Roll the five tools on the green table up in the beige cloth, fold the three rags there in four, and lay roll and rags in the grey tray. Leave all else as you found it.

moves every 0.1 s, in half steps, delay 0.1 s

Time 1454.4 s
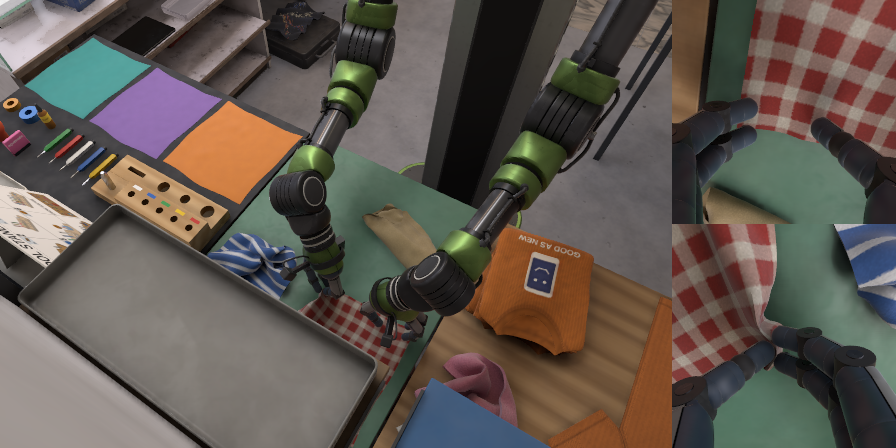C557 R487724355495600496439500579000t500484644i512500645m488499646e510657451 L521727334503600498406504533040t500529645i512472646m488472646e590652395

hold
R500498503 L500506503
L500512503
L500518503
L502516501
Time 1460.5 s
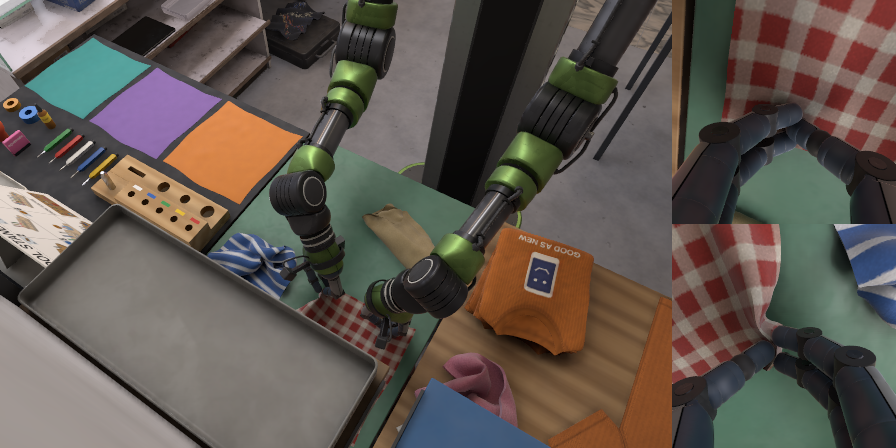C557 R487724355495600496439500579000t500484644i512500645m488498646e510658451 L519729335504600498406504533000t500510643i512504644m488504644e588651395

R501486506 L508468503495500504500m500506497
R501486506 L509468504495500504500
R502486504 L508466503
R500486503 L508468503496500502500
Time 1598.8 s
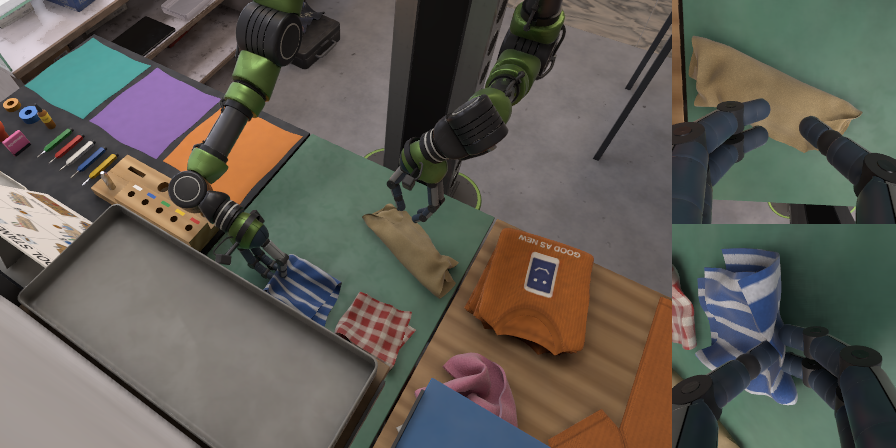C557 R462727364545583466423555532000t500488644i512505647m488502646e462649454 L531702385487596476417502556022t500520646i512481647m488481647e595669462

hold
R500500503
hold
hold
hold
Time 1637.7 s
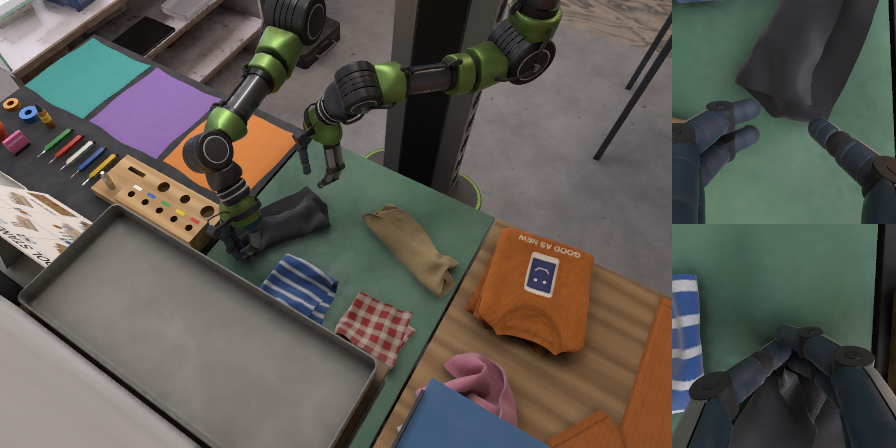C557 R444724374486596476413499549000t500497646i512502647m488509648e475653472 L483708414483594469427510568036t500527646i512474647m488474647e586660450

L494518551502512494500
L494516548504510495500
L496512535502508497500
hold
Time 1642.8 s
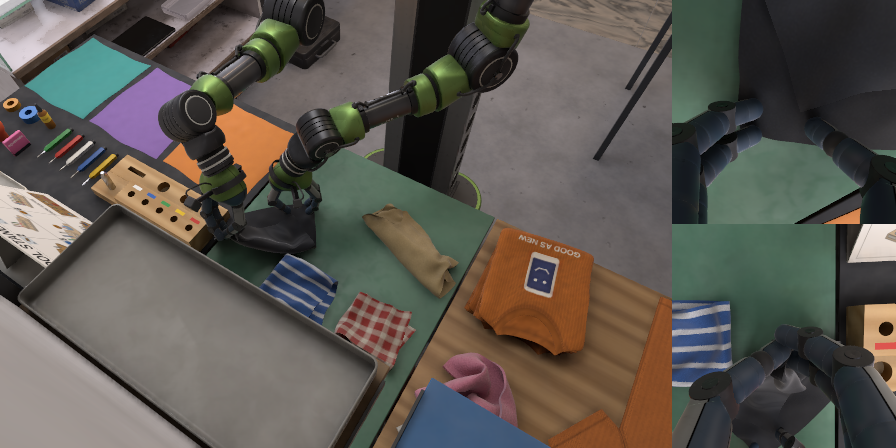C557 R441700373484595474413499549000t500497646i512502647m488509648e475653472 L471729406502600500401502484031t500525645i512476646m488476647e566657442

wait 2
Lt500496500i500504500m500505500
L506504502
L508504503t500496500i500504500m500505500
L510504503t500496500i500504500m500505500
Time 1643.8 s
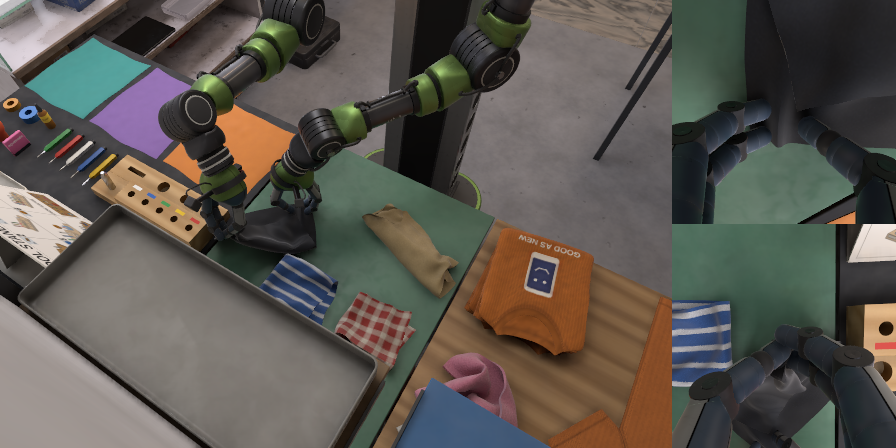C557 R441700373484595474413499549000t500497646i512502647m488509648e475653472 L472729406502600500401502484018t500519645i512483646m488484646e567657442

Lt500496500i500504500m500504500
L510504503t500496500i500504500m500504500
Lt500496500i500504500m500504500
L510504503t500496500i500504500m500504500
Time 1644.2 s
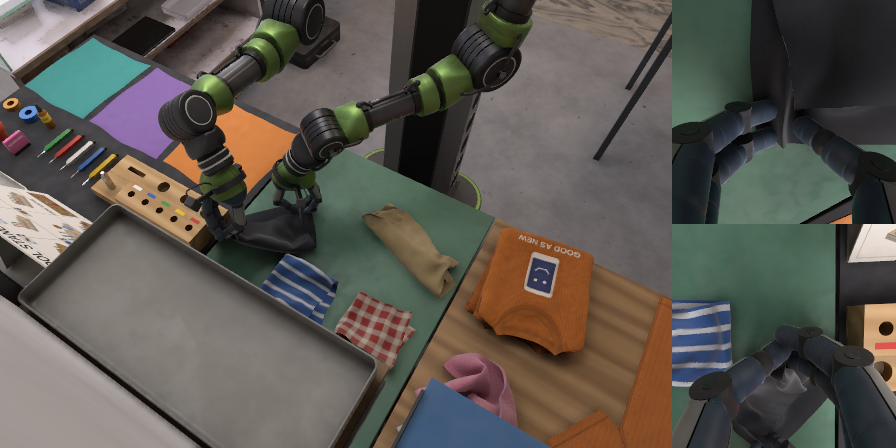C557 R441700373484595474413499549000t500497646i512502647m488509648e475652472 L473729407501600500401501484009t500515645i512488646m488489646e568657443

Lt500496500i500504500m500504500
L509504502t500496501i500504501m500504501
L509504502t500496501i500504501m500504501
L510504503t500495500i500504500m500504500
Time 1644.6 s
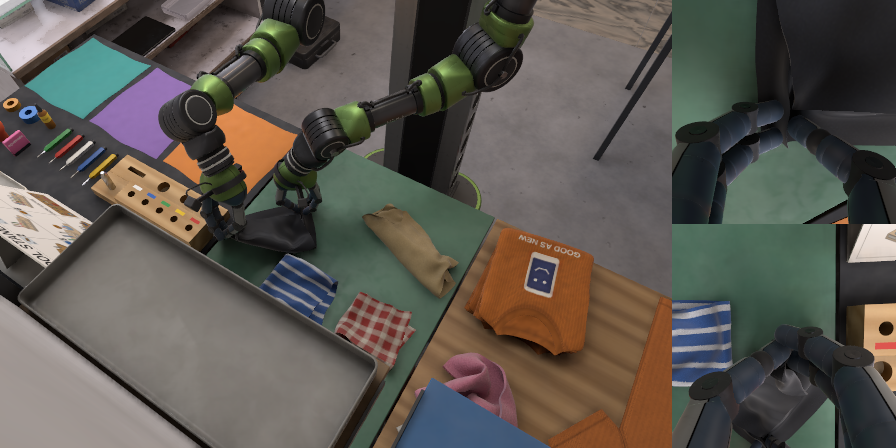C557 R441700373484595474413499549000t500497646i512502647m488509648e475652472 L473729407501600500401501484001t500511646i512492647m488493647e568657443

Lt500493500i500506500m500505500
Lt500493499i500506500m500505500
Lt500498499i500507500
Lt500492496i500506497m500506497
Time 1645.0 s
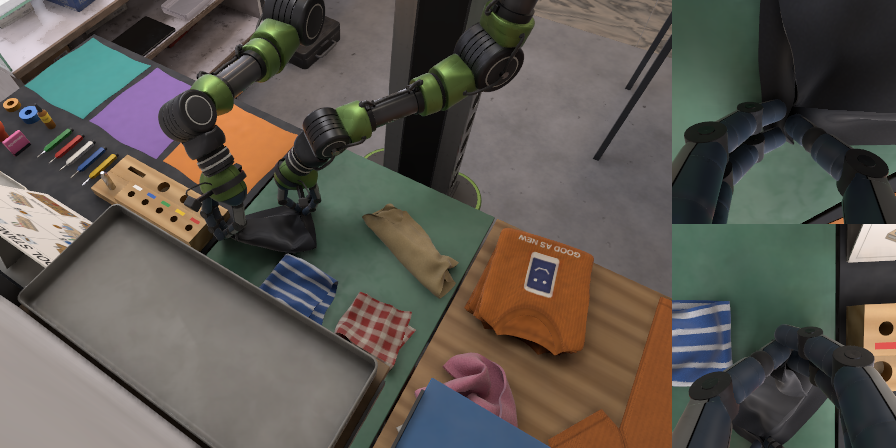C557 R441700373484595474413499549000t500497646i512502647m488509648e475652472 L474729407501600500401501484000t500510648i512494648m488496648e569658443

Lt500485493i500510495m500510495
Lt500479490i500514493m500513493
Lt500479490m500514493
Li500514493
R505500504 L512500507500502500500
R508504506 L520494510499504502500
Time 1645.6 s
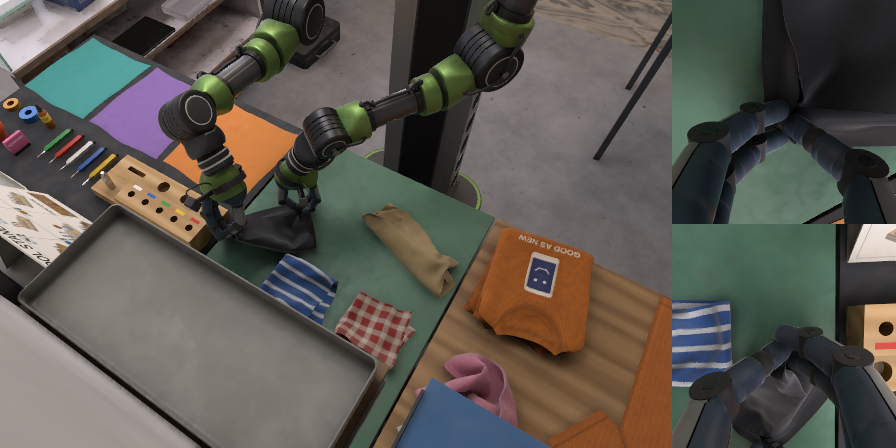C557 R441700373484595474413499549000t500497646i512502647m488509648e475653472 L474729407501600500401501484000t500509647i512495647m488497647e569658443

R511508508 L526488512499506502500
R511508508 L526482512496506502500
R510508510 L526480512496506502500
R510508510 L523480513496506502500
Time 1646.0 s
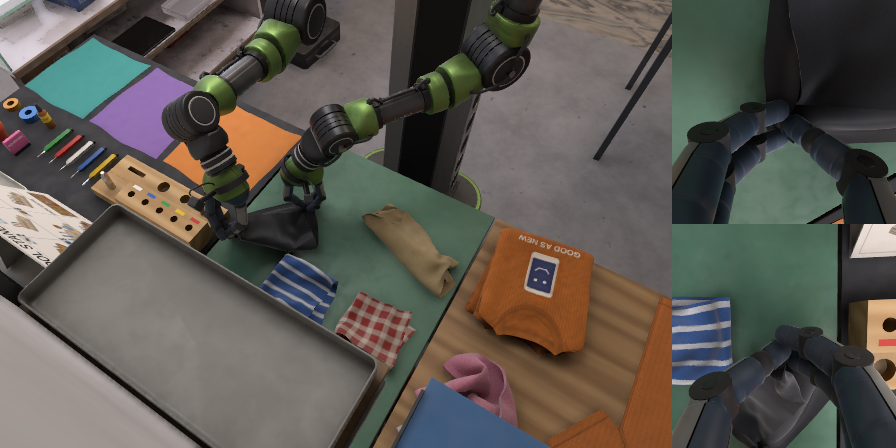C557 R442701374484595474413499549000t500497646i512502647m488509648e476653474 L478727408500600499401500487000t500508646i512495647m488497647e575659445

R510508510 L523480513498506503500
R511508508 L522482511498506503500
L516488509
hold
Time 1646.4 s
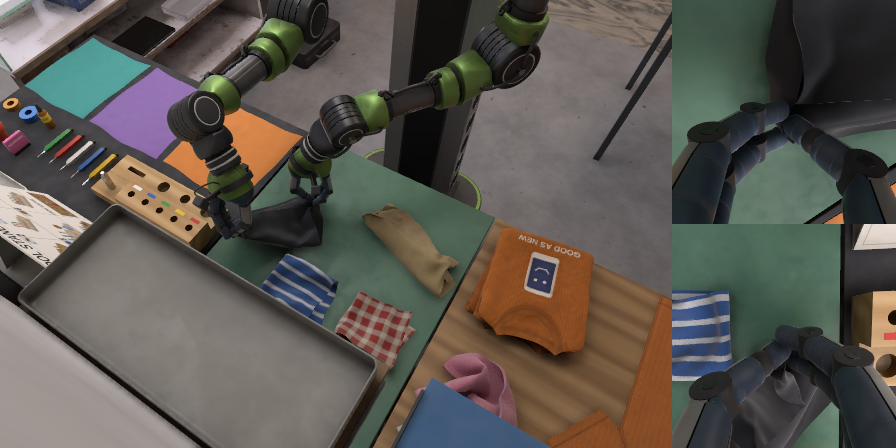C557 R443703375484595474413499549000t500497646i512502647m488509648e477654475 L481724410498600497400498491000t500508646i512495647m488497647e579660447

hold
L502498501
hold
R502500504 L503498502
R507510508 L514500505
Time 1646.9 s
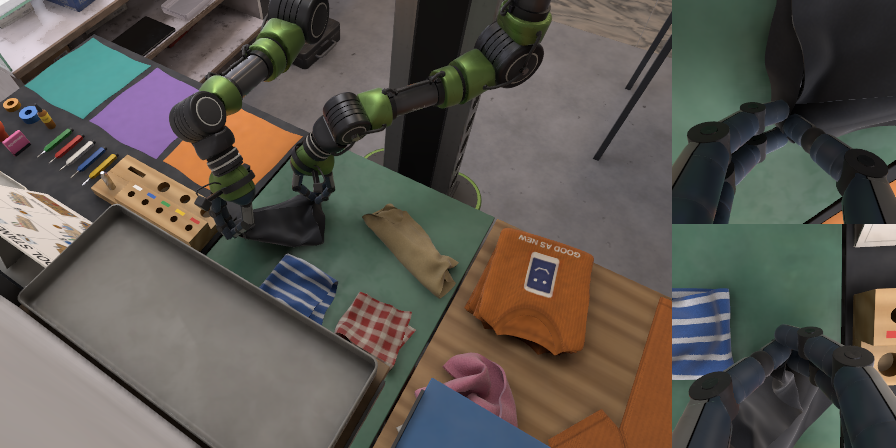C557 R444703375484595474413499549000t500497646i512502647m488509648e477654475 L482724411498600497400498491000t500508646i512495647m488497647e580660448

R514520511503500500500 L524500511500502500500
R518528513504500498500 L533500513
R518530513505500496500 L536498515500504500500
R516532515505500496500 L538498513
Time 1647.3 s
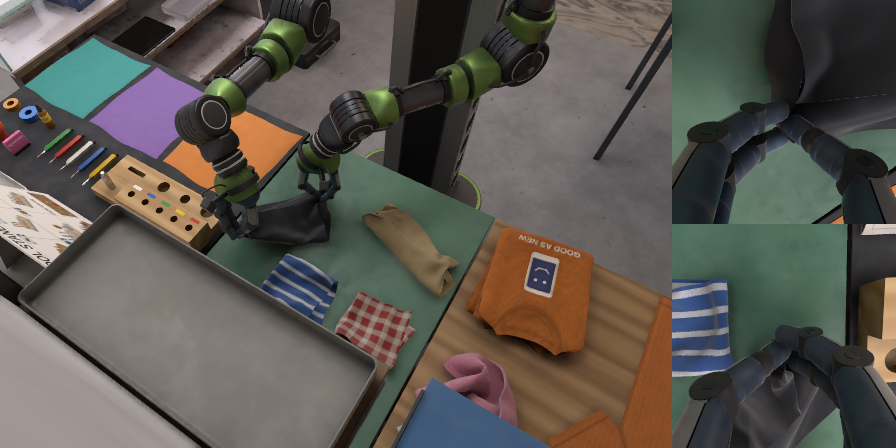C557 R446707377485596475413499549000t500497646i512502647m488509648e478655476 L486724412498600497400498492000t500508646i512495647m488497647e583660449

R516530515 L536498512500504500500
R516530515504500498500 L534500511
R516530515504500498500 L533500513500504500500
R515530514505500496500 L535500514
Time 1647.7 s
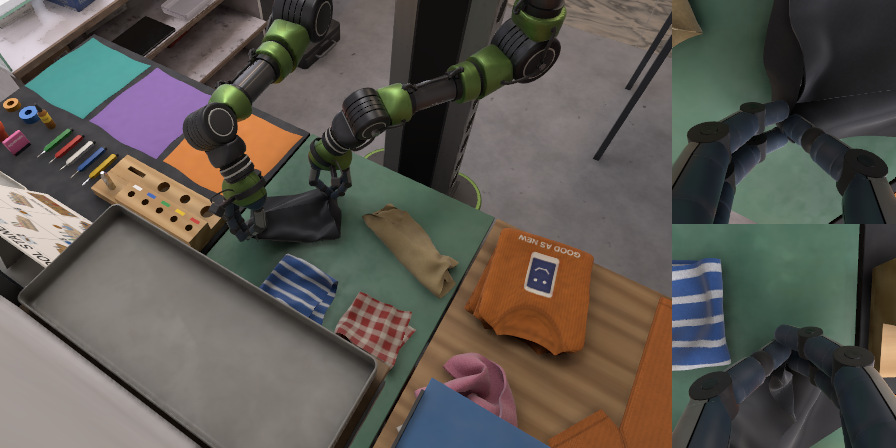C557 R448713379487597478413499549000t500497646i512502647m488509648e479655478 L492724414498600497400498494000t500508646i512495647m488497647e590660452

R515528514505500496500 L533500513
R515528514505500496500 L534500511500502500500
R515528514504500498500 L533500510500504500500
R515528514504500498500 L534502511
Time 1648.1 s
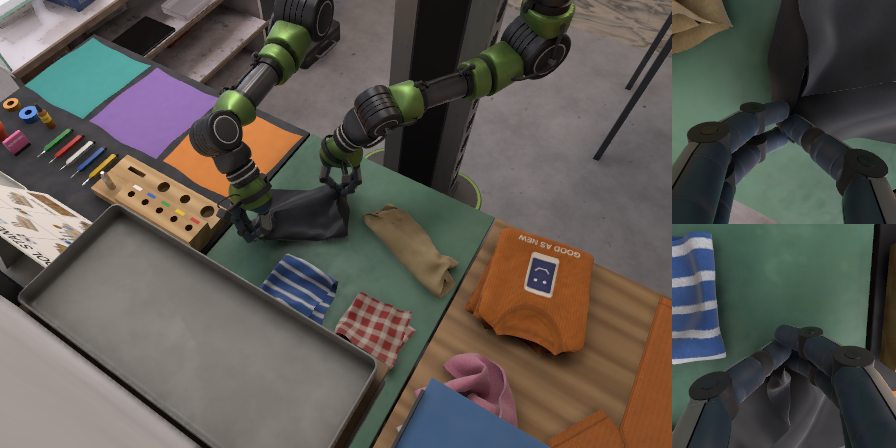C557 R451718382489598481413499549000t500497646i512502647m488509648e479655478 L498724416498600497400498496000t500508646i512495647m488497647e595660454

R515526514504500498500 L534502511
R515526514505500496500 L534502511500502500500
R513524512505500496500 L531502509
R508516509504500498500 L522502507
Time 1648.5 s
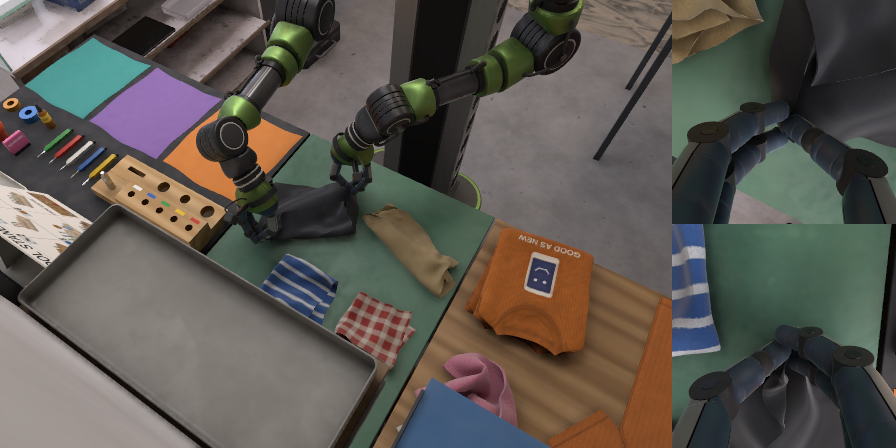C557 R453723384491598484413499549000t500497646i512502647m488509648e480656479 L504724418498600497400498497000t500508646i512495647m488497647e600659457

R504506505 L510500503500502500500
hold
hold
hold
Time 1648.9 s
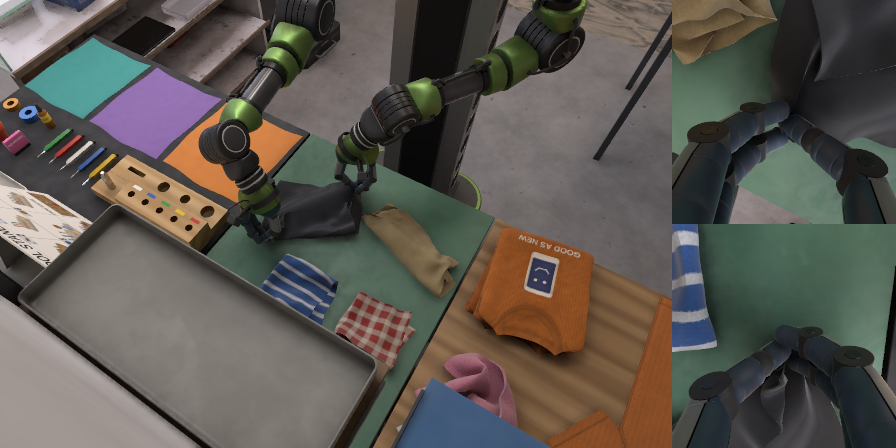C557 R454724385491598485413499549000t500497646i512502647m488509648e480656479 L505724418498600497400498498000t500508646i512495647m488497647e601659457

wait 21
R500500500t500508496i500494497m500492497
R500500497t500499498i500503499m500500498
Rt500484499i500516499m500511499
R498498496t500479499i500521499m500517499
Rt500477500i500521500m500519500
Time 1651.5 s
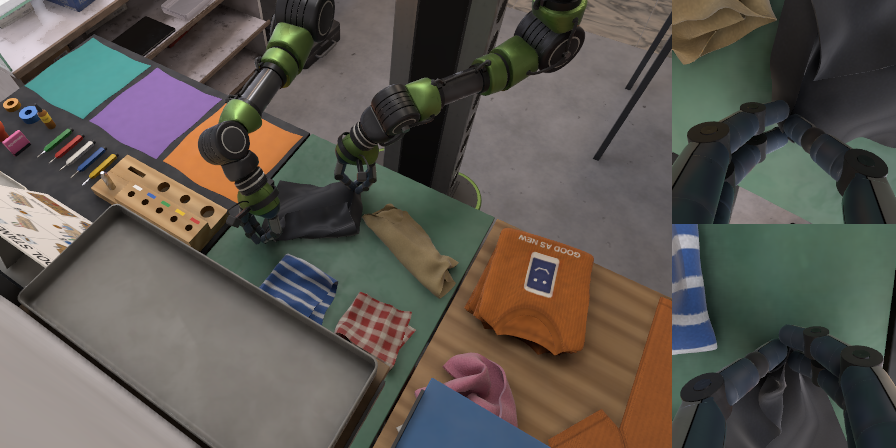C557 R453724384491598485413499549012t500485645i512513646m488516646e479655478 L505724418498600497400498498000t500508646i512495647m488497647e601659457

R498498499t500487500m500511500
Rt500495500m500504500
R498498499
hold
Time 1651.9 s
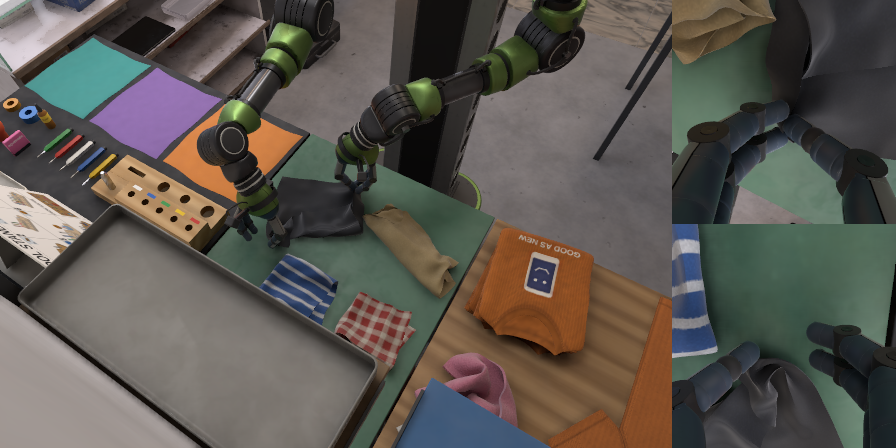C557 R453724383491598485413499549036t500473645i512526647m488526646e479655478 L505724418498600497400498498000t500508646i512495647m488497647e601659457

hold
hold
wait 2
R498478493
R494456491
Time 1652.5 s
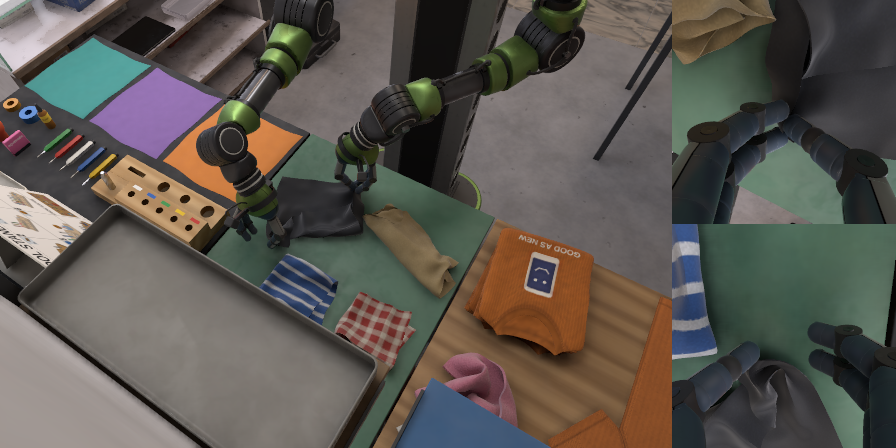C557 R453724383491598485413499549036t500473645i512526647m488526646e479655477 L505724418498600497400498498000t500508646i512495647m488497647e601659457

R494440501501502498500
R497438523504506498500
R501446546505508496500
R505458559505508496500
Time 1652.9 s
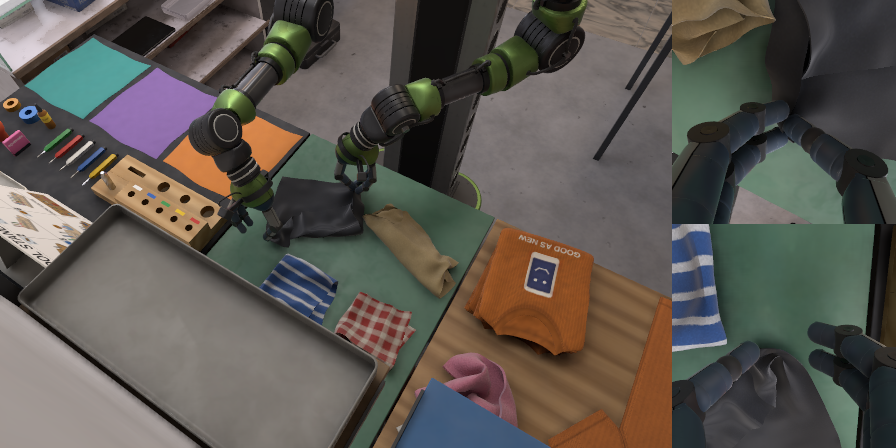C557 R452715384491599486414499551036t500473645i512526647m488526646e479655478 L505724418498600497400498498000t500508646i512495647m488497647e601659457

R512476564505508496500
R516490562505506496500
R520502563505506496500 L502500501
R523506563506506495500
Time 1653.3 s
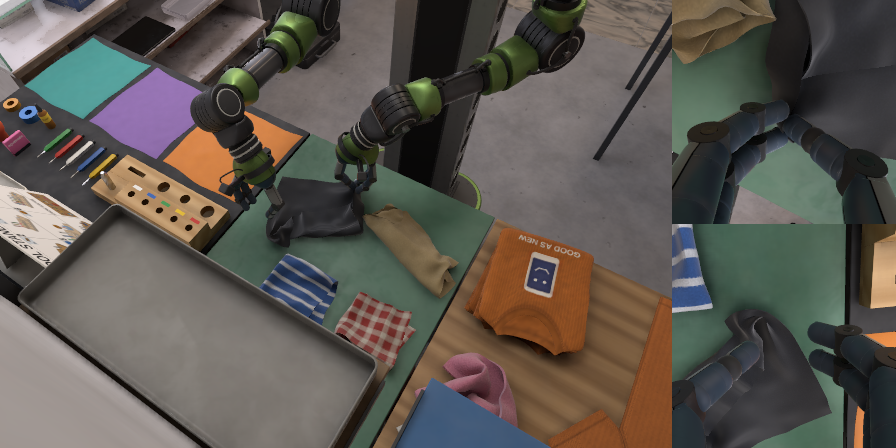C557 R454711396493599490416500555036t500473645i512526647m488526646e483658488 L505724418498600497400498498000t500508646i512495647m488497647e601659457

R527510563508506496500
R528510562508506496500
R530514560507506498500
R528516559505506496500
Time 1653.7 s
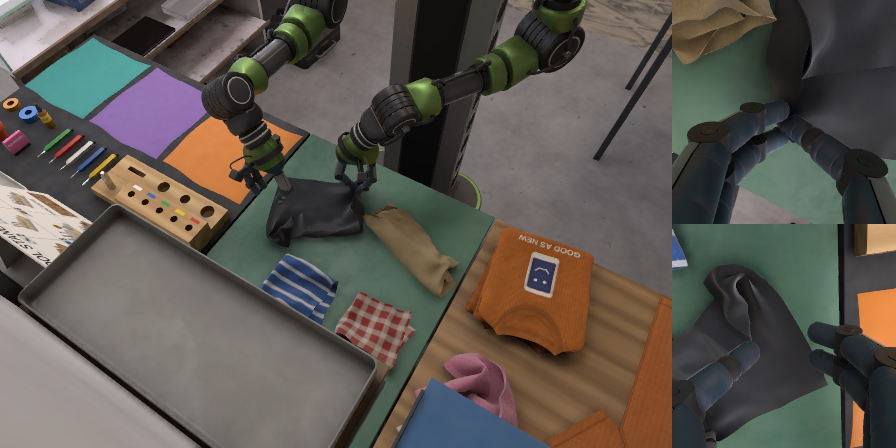C557 R459713407495600494418499558036t500473645i512526647m488526646e488660497 L505724418498600497400498498000t500508646i512495647m488497647e601659457

R527522553506504495500
R525530549506504495500
R526540545508504496500
R524544541508504496500
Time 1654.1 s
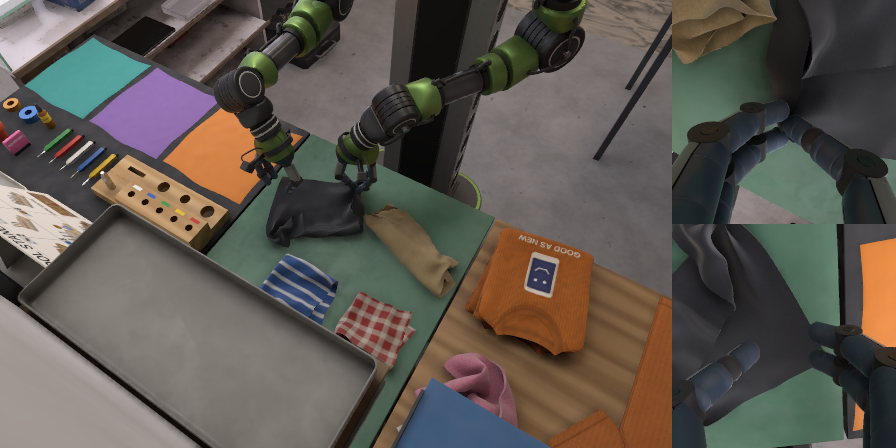C557 R463717415498600498420500560036t500473645i512526647m488526646e490660502 L505724418498600497400498498000t500508646i512495647m488497647e601659457

R518532529
hold
hold
hold
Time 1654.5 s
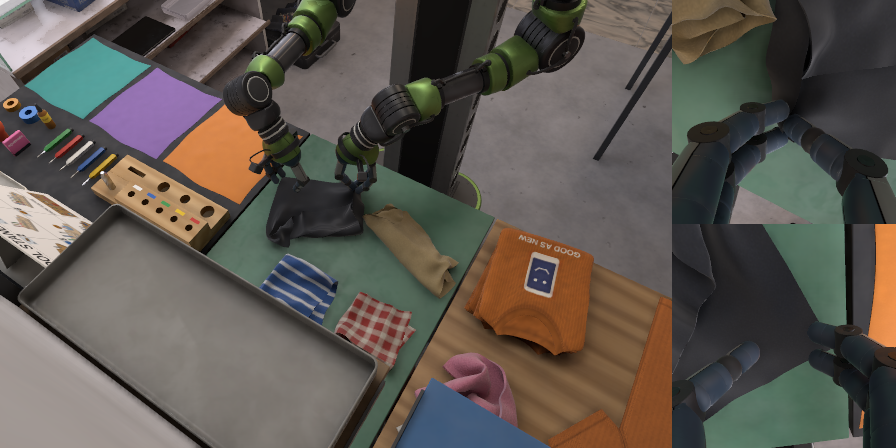C557 R466722419499600501420499561036t500473645i512526647m488526646e492660506 L505724418498600497400498498000t500508646i512495647m488497647e601659457

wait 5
R501506506
R503514510
R506518512
R506518512
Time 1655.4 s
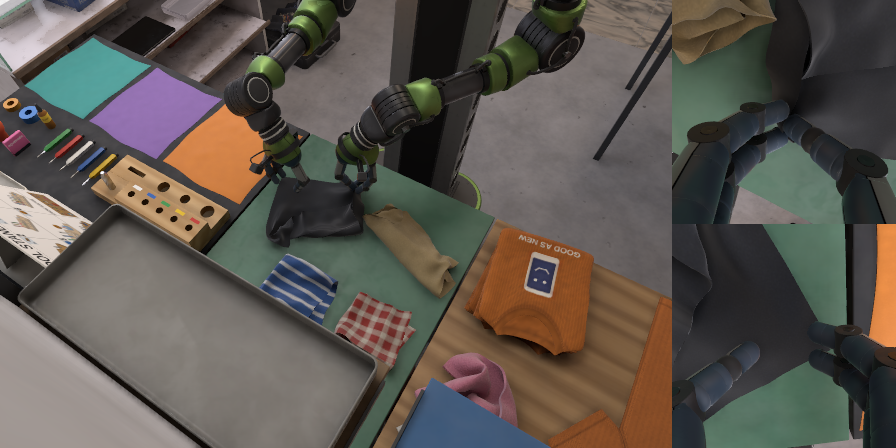C557 R466724420499600501420499561036t500473645i512526647m488526646e493660506 L505724418498600497400498498000t500508646i512495647m488497647e601659457

R506518509
R504518508
R504518505
R504516505
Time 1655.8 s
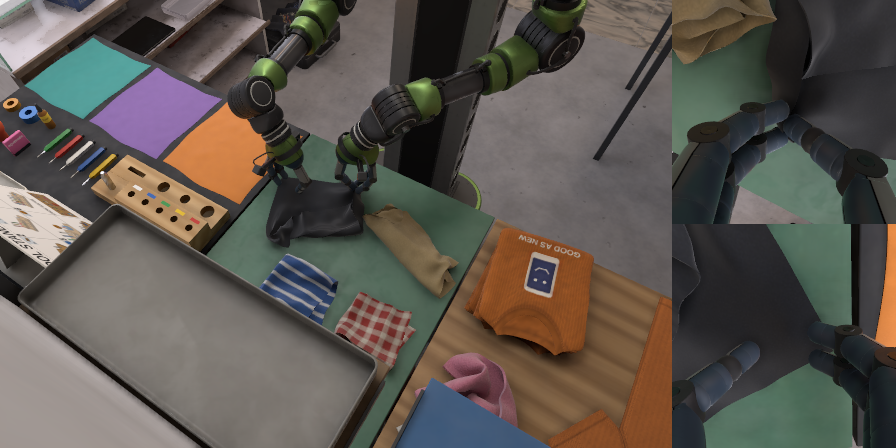C557 R466727422499600501420499561036t500473645i512526647m488526646e493660507 L505724418498600497400498498000t500508646i512495647m488497647e601659457

R504516505
R502514504
R500510503
hold
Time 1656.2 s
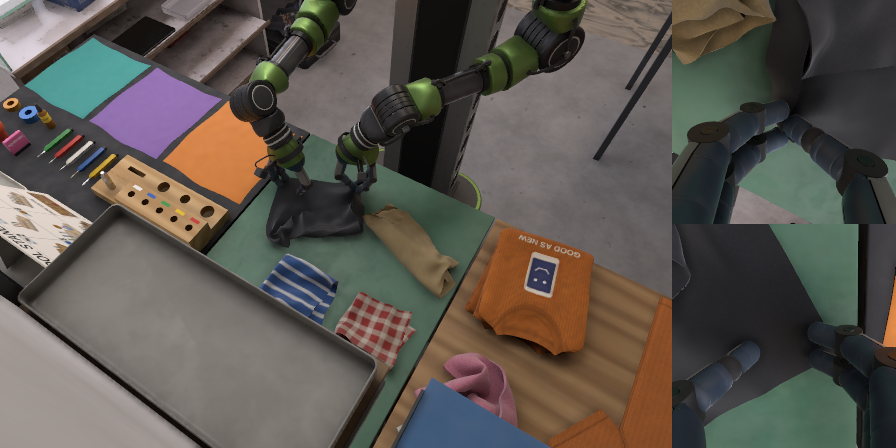C557 R467729422499600500420499561036t500473645i512526646m488526646e493660508 L505724418498600497400498498000t500508646i512495647m488497647e601659457

hold
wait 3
R502504501t500504500i500495500m500496500
R503504500
R504504501t500504500m500496500
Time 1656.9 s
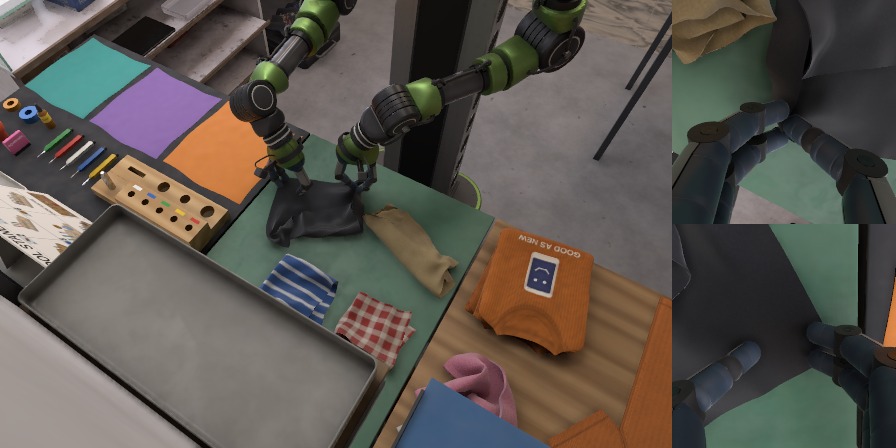C557 R467729422499600500420499561031t500475645i512523646m488524646e493660507 L505724418498600497400498498000t500508646i512495647m488497647e601659457

R504504501t500504500i500496500m500496500
R504504501t500504500i500496500m500496500
Ri500496500m500496500
R504504501t500503501i500496501m500496501
